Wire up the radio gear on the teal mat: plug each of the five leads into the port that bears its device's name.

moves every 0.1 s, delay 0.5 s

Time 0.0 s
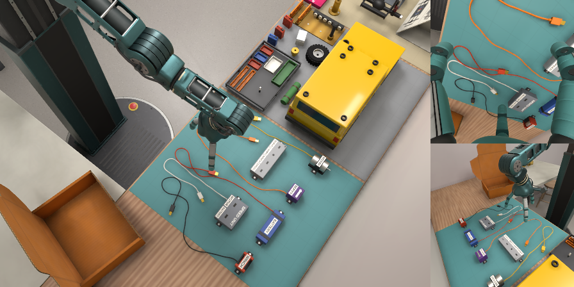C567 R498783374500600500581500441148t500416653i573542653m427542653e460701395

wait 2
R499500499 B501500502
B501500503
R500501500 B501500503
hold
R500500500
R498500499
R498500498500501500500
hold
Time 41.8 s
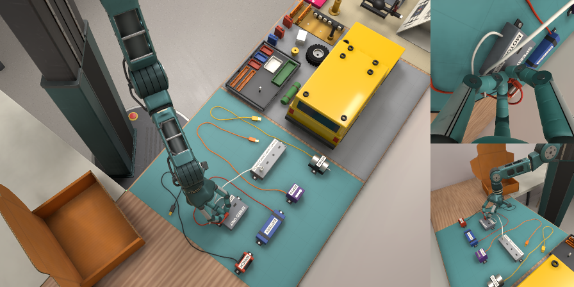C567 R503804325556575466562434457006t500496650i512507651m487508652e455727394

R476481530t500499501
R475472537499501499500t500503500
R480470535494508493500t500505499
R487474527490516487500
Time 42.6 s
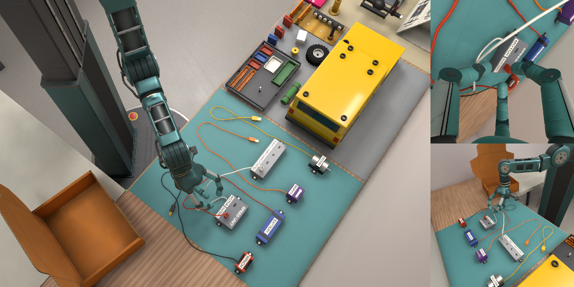C567 R493792338557574464560433457032t500474653i521512653m480512652e444736415

R489496503501532474500
R489497502502531474500
R490499501504530473500
R489500500506529472500
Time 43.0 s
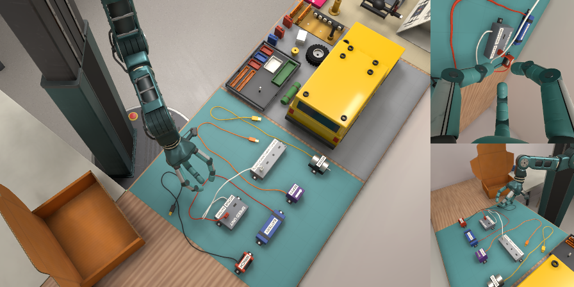C567 R489785344556553436524416452031t500477652i521512653m480512652e436738435

R490501499507529472500
R490501498507528472500
R490503498507527471500
R489503497508527470500
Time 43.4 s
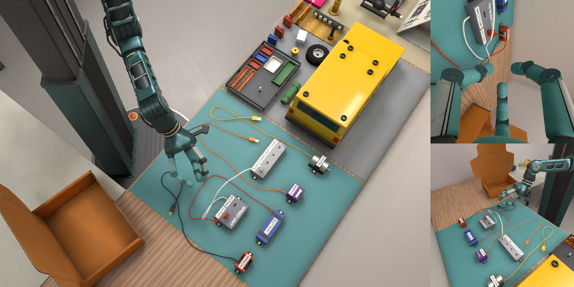C567 R484783344538536415470418451031t500477652i521512653m480512652e431737446

R490504497508526470500
R490505497508525470500
R490506497508525470500
R490506496508525470500
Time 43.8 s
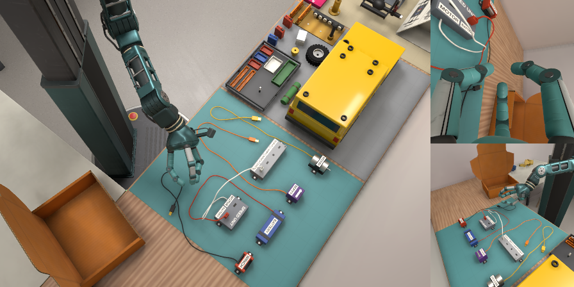C567 R479783343516535408425444466031t500477652i521512653m480512652e429737449

R490507495508525469500
R490507495507524470500
R493506496505518477500
R496505498503512484500
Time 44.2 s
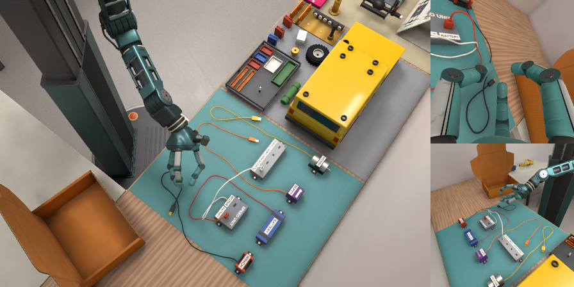C567 R474785342498543410401484495031t500477652i521512653m480512652e428737448

R497504499502509489500
R496503499502508490500
R496503498502508490500
R496504498503510488500
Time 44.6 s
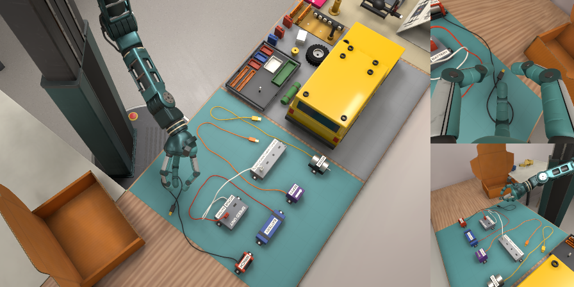C567 R470788340490556418407525528031t500477652i521512653m480512652e429737447

R495507496503516480500
R492510495504521473500
R492511493504524469500
R492513494504525468500
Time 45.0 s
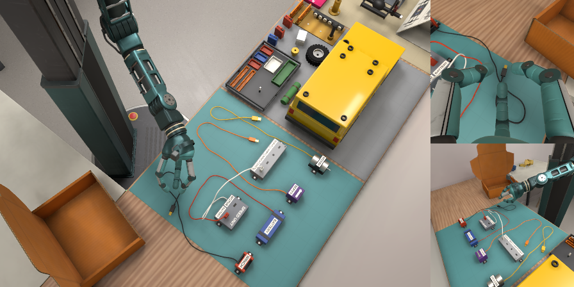C567 R468790340489560421417538541031t500477652i521512653m480512652e429737446

R493515493502525469500
R494516493502523473500
R497515493502517480500
R499514494502512488500
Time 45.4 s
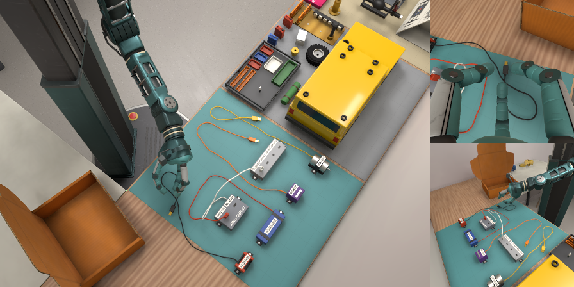C567 R466793338491567427444557560031t500477652i521512653m480512652e431738443

R500509496501506495500
hold
hold
R499499500
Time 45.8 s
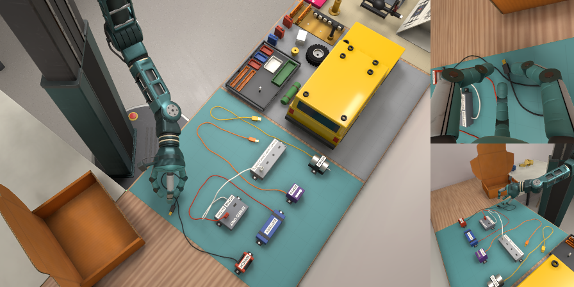C567 R463799336497573432493568573031t500477652i521512653m480512652e434738437

R499499494500501500500
R499500487500503500500
R500502483501503500500
R501505482501503500500
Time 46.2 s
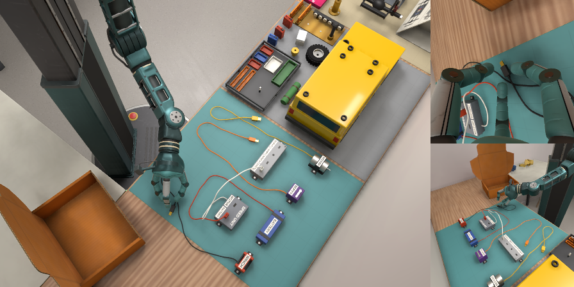C567 R463802334497574433504567574031t500477652i521512653m480512652e436738435

R500510486500503500500
R500513491500503500500
R503512499
R506508506
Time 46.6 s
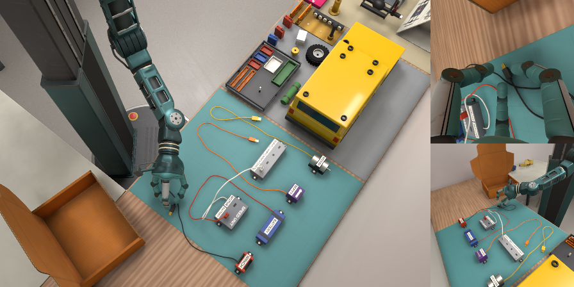C567 R463802332496574433505567574031t500477652i521512653m480512652e437738433

R506504512
R504501513
R502500509
hold
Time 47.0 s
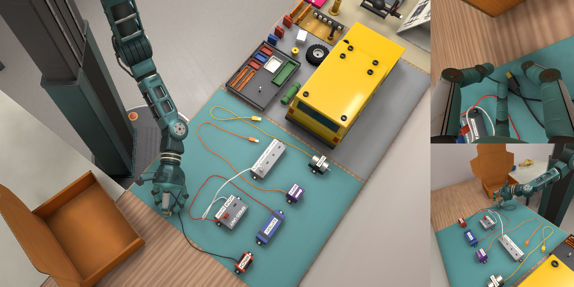C567 R463806326493574434508567574031t500477652i521512653m480512652e441738425

hold
hold
R500502501500499501500t500505500i495497500m504498500
R500503502500497501500
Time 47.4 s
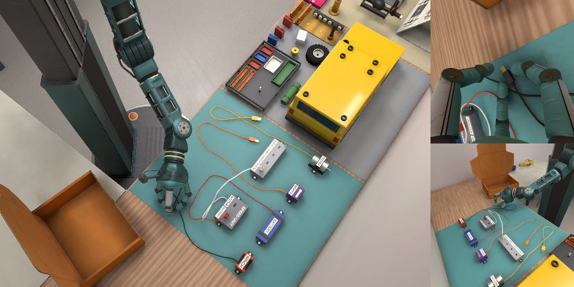C567 R465808330493574434509567574030t500477652i521512653m480511652e441738426

Rt500505500i495497500
R498504501t500505500i495497500m504498500
Rt500505500i495497500m504497500
Rt500505500i495497500
Rt500505500i495497500m500500499
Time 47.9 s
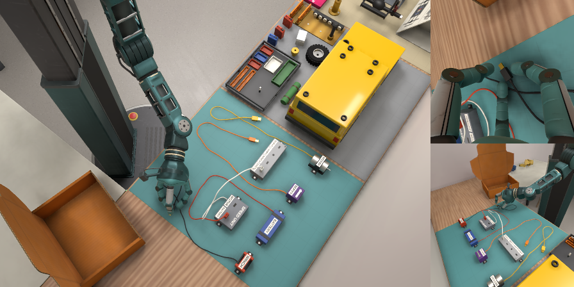C567 R466808331493574433508567574026t500479652i519511653m481511652e441738427

Rt500505500i499499499m500500499
Rt500505500
Rt500505500
Rt500505500m500500501
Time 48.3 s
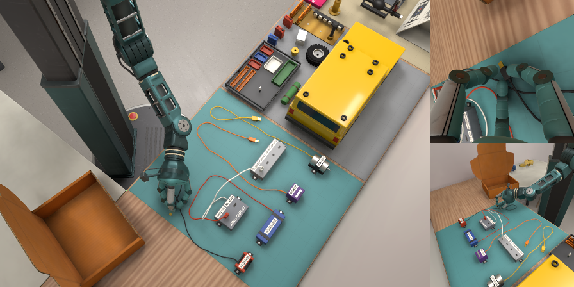C567 R466808331495574433507567574016t500486652i513508653m484509653e441738427

Rt500505500m500500501
Rt500505500m500500501
R498502501t500502499i497498499m503498499
R498500501t500505497i492495497m508495497
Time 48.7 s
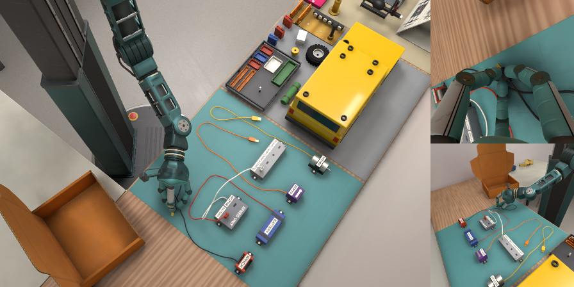C567 R466808331495574433507567574011t500492652i511507652m483510652e441738427

R498496501t500507495i489493494m512493494
R498490501
R500485500i491495495m510494495
R500486500
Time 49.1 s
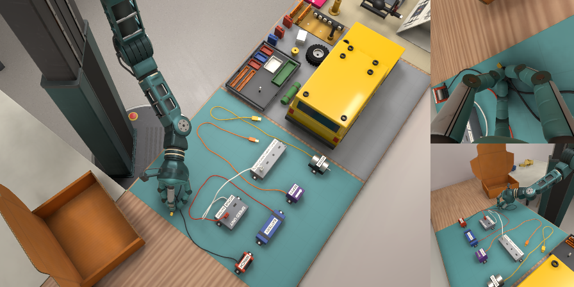C567 R466808331495574433507567574007t500497653i512507652m483510653e441738427

R501487500t500503499
hold
R500497500
hold
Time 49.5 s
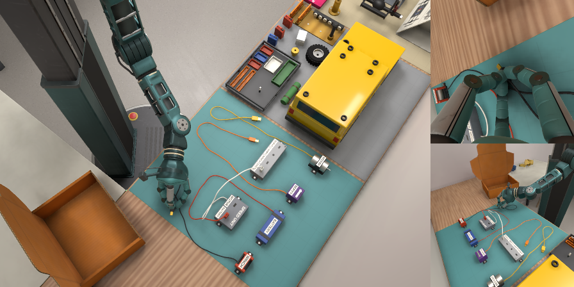C567 R465806331494575434506567574003t500501650i509505652m485509652e439738429

hold
R503492502498497501500
R507484505496492503500
R512479510495483511500t500503498
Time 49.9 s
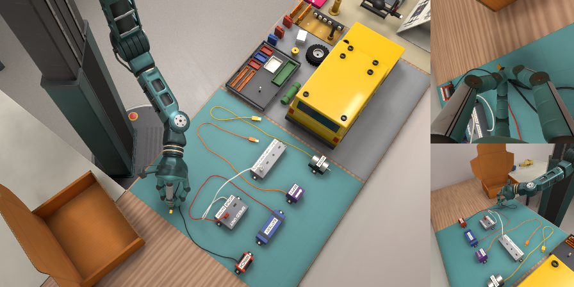C567 R465802331494575434506567574003t500502650i509505652m485509652e438738431

R516479515495476519500
R520480517495472524500
R522483518495471526500
R523485518495472527500
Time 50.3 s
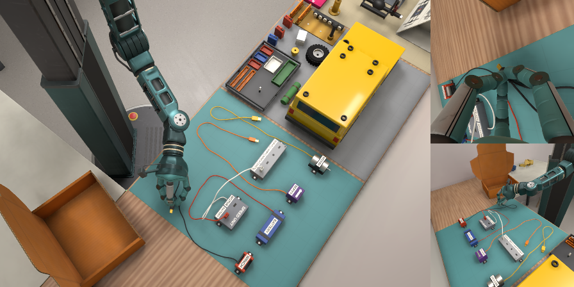C567 R467798332496573431501569573003t500502650i509505652m485509652e437738433

R523487519494472527500
R524488518493472527500
R524490519492472527500
R525491518491473526500
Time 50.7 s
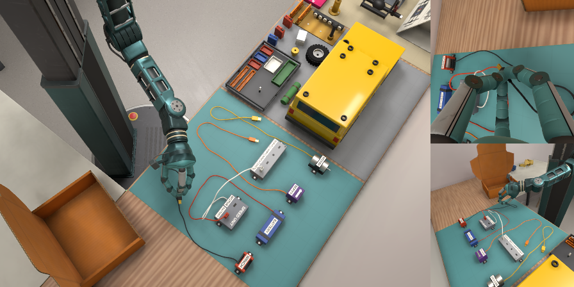C567 R473791337500568426462568563003t500502650i509505652m485509652e432738439

R525493518491474526500
R526494517491473526500
R526495517490473527500
R527496517489472526500
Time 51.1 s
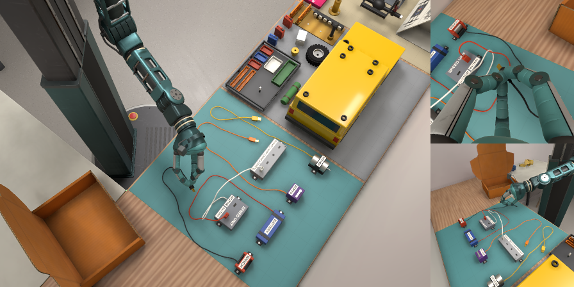C567 R482786344504561421419548533003t500502650i509505652m485509652e428737445

R527498517489472526500
R527500517489473526500
R526502516488473526500
R526504516488473526500
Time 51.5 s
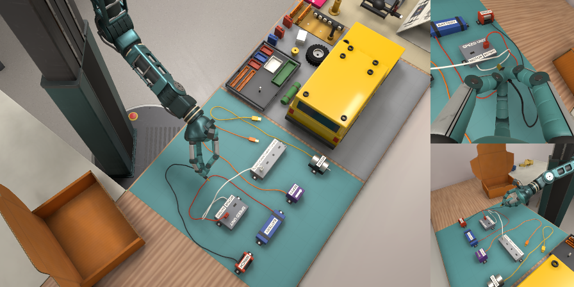C567 R494783352515552416401510489003t500502650i509505652m485509652e425737446

R526506515488473526500
R526507514489473527500
R526508514489473527500m510495496
R527509513489473527500m510495496
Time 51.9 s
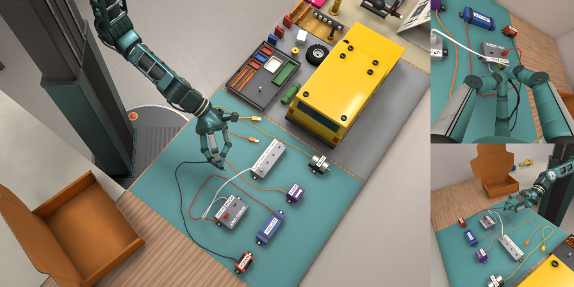C567 R505783359529546416416470455003t500502650i509505652m485509652e426737443

R527511512490474528500m510495496
R528513510491474529500m510495495
R528514508492475529500m510495495
R528514505493477530500m510495495
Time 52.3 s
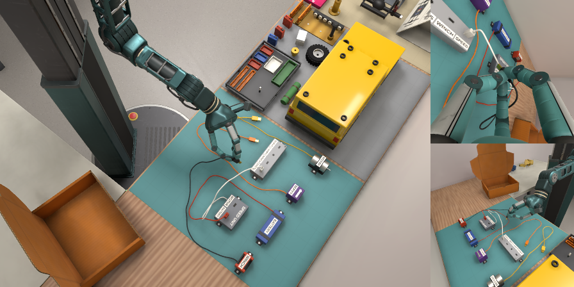C567 R516785365543546422456435438003t500502650i509505652m485509652e430738438

R527514502495480529500m510495495
R524513497498486524500m510495495
R518512493501492518500m510495495
R510507494501497510500m510495495
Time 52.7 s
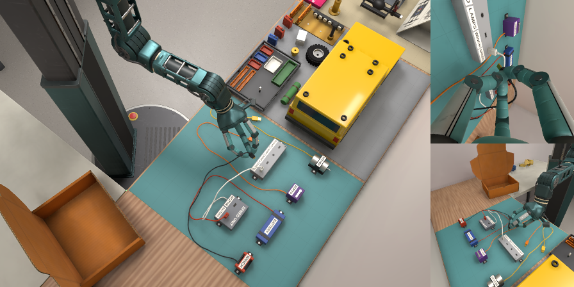C567 R527791370550554433508419442003t500502650i509505652m485509652e442738430

Rm510496495
Rm510496495
Rm510496495
R500500500m510496495
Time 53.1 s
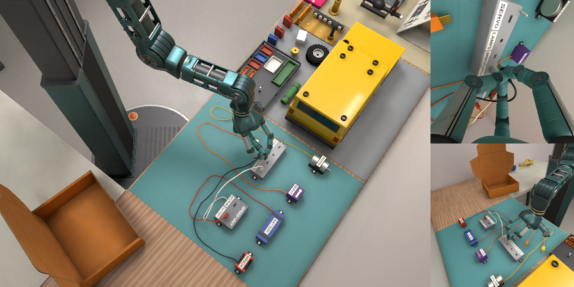C567 R537797370543567440547426451003t500502650i509505652m485509652e461734422

Rm510496495
R501501500m510496495
R501504500501501500500m510496495
R500505501m510496495
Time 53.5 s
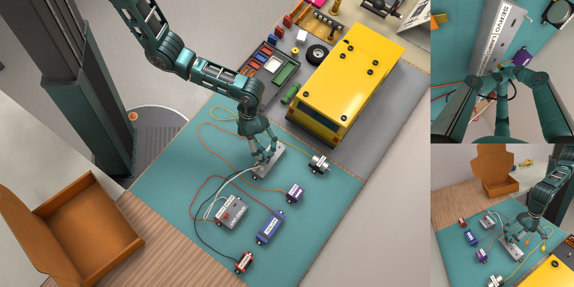C567 R538797369541569441550428451003t500502650i509505652m485509652e463733421

R500505500501501500500
R500505500
R500505500
R500504500
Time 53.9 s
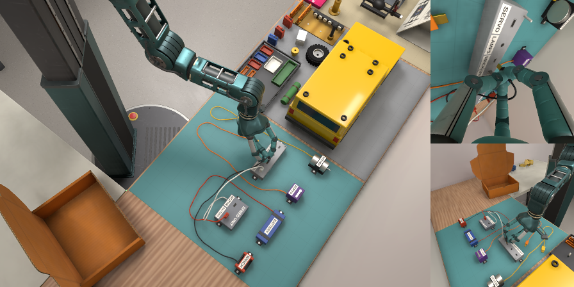C567 R538798369541569441549428451003t500502650i509505652m485509652e464733421

R500504500t500501499i493496496m507496496
R500504500t500499500i494496497m506496497
Rt500500501
Rt500501500i493496496m507496497
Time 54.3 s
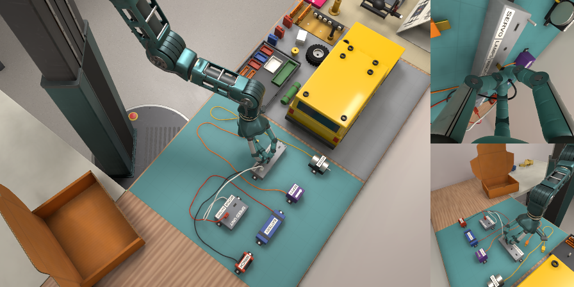C567 R538800369541570441549429450003t500502650i509505652m485509652e464733421

Rt500502499i492495495m509495496
Rt500500499i494496496m507496497
R500504499i494496497
R501506499t500501500
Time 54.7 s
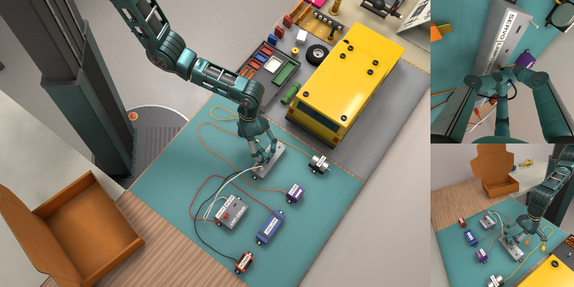C567 R538800369541569441549428450003t500501650i509505652m485509652e465733421

R501507499i492496496m508495496
R501508499i494496497m507496497
R501508499
R501506499t500501499i493496496m505497497
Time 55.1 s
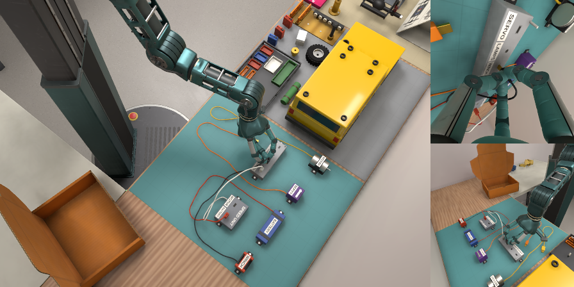C567 R538801369541569441549428450003t500501649i509505652m485509652e465733420

R500505500i491495495m507496497
R500505500t500503498i489494494m508496496
R500506500i488493493m509495496
R500508500t500504497i487492492m509495495
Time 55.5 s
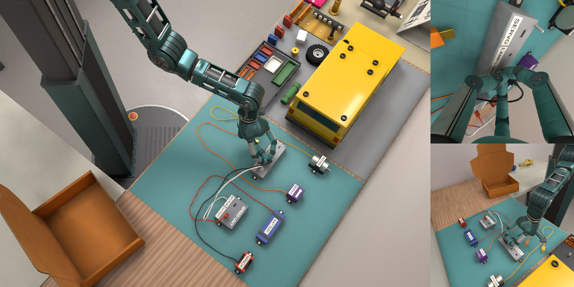C567 R539803369541570441549429450002t500502650i510506652m488507651e466732420

R500509500t500502498i488493493m507496496
R500509500t500496501i496498498m499500500
Ri497498499
hold
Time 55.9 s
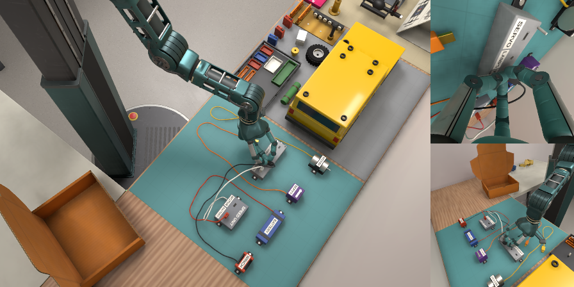C567 R539804368541569440548428450001t500502649i510506652m488507651e466732420

Rt500497502i497498500
Rt500503498i489494494m509495495
Rt500510494i481489489m517490490
R499506501i480488487m517490489
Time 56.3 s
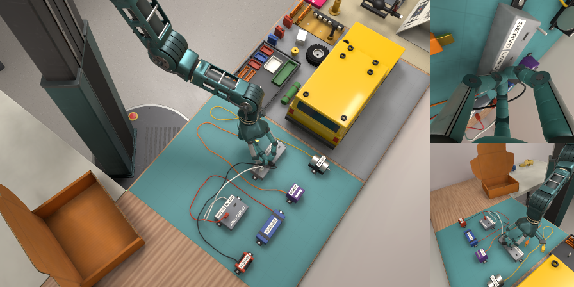C567 R539805368542569440548428450001t500501649i510506651m487507651e467732419

R498503502t500510494i479488487m517490489
R498501502t500511494i478487486m517490489
R498499502t500512493i477486485m518489488
R498498502t500493504i500500501m498501503
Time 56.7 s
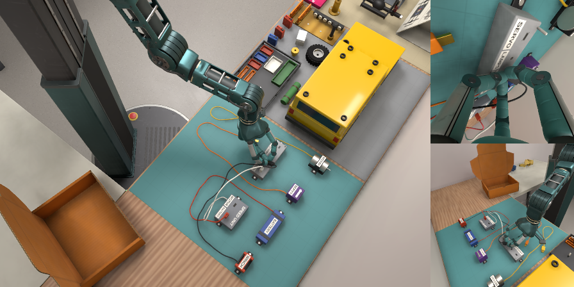C567 R539805368542568440548427450000t500502648i510506651m489506650e467732419

Rt500493504i497498501m500500503
R500498501i496498500m501499502
R500499500i494496499m504497500
Ri493496498m506497499
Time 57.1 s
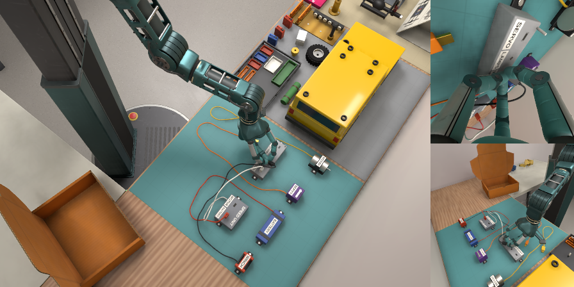C567 R539804369541569441549428450001t500503649i510506652m490506650e466732420

Rm506496499
Rm507496499
R500500500t500502499i491495495m507496496
hold
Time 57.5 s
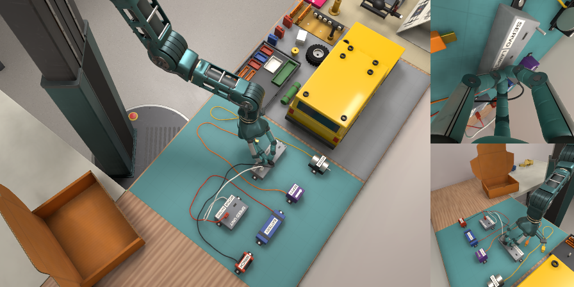C567 R538804369541570441549429450002t500497652i510506654m489507653e466732420

Rt500503499i491495495
Rt500502499
hold
hold
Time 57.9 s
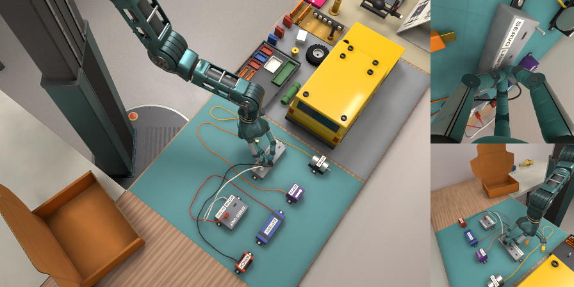C567 R538804369541570441549429450000t500497652i509505655m491505654e466732420

R500499500t500498499i495497496m503498497
R499498500t500488501i504502498m496502499
R499497501t500482500i511506498m490506499
R498496502t500481501i512507499m489506500
R497496502t500482502i509505500
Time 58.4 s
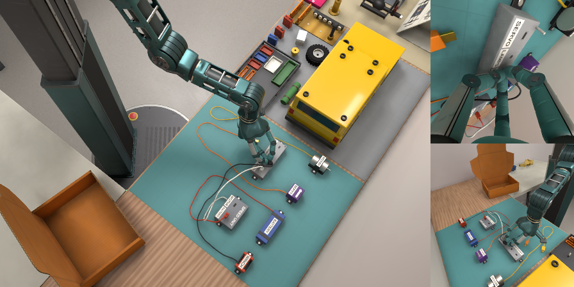C567 R538804369541570441549429450000t500497652i509505655m490506654e466732420

R497497502t500484503
R498498502t500487503
R498499502t500490503i499500500m501500500
Rt500491503
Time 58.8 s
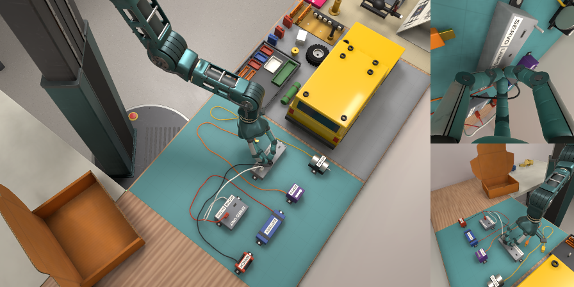C567 R538802369541570441549429450014t500488650i515508652m485509652e465733420

Rt500493503
Rt500493503
Rt500494503
Rt500495502i499499500m501499500
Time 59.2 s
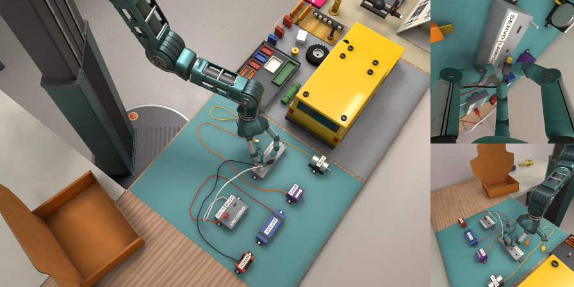C567 R538800370541569441549429450031t500476651i521512652m479512653e464733421

R499501501504503498500t500502501i498499500m502499500
R499499500510507496500t500503499i495497498m506497498
R499496499515512493500t500510496i487492493m514492493
R500493498519515490500t500516492i479488488m521488488
R500493499521517489500t500513494i484491491m516491491
R500492499522517489500t500492504i510506506m489506506
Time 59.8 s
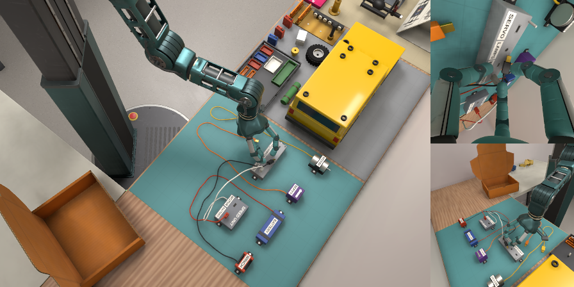C567 R537800370541570441548429449029t500476652i520511652m481511652e463733421

R500492499522517489500t500489506
R500493498522517489500t500491505i511506505
R501493497522517488500i505503502m495503502
R501493497522517488500
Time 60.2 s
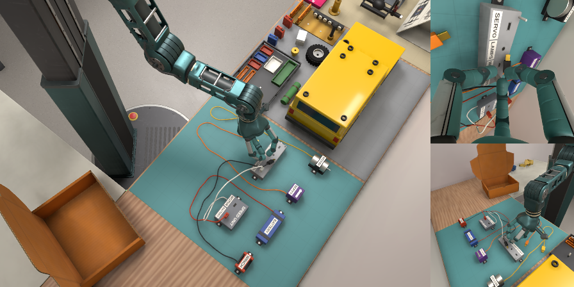C567 R537798370539577451530438427000t500489647i506504646m494503646e463733417

R502494498522517489500
R502495497522517489500
R503498497522517489500
R503500496521516489500
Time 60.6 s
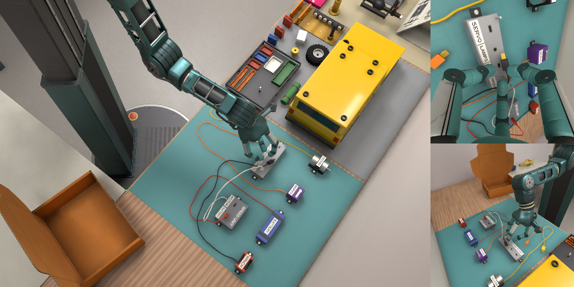C567 R537795370542584466502462408023t500479652i517510652m484509652e461732413

R504504496515512492500
R503507497508507496500
R502506499503503498500
hold
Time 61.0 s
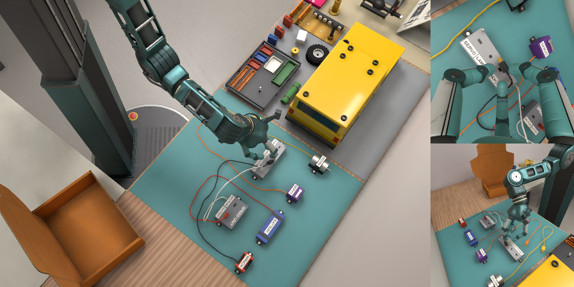C567 R538793369549585482475494403024t500479653i518510652m483510652e460732409

R500500500500500500500
hold
R500500500
R500503501
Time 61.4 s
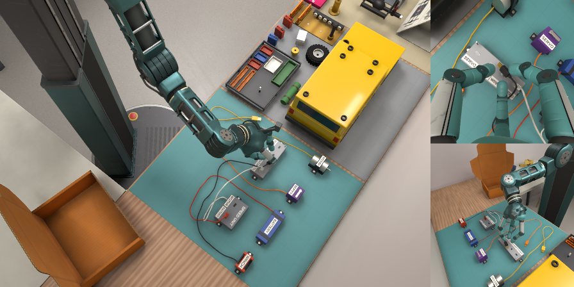C567 R540795368554583490461514409024t500479653i518510652m483510652e460731406

R500507502499499499500
R501510501
R501510499499499499500
R502509496
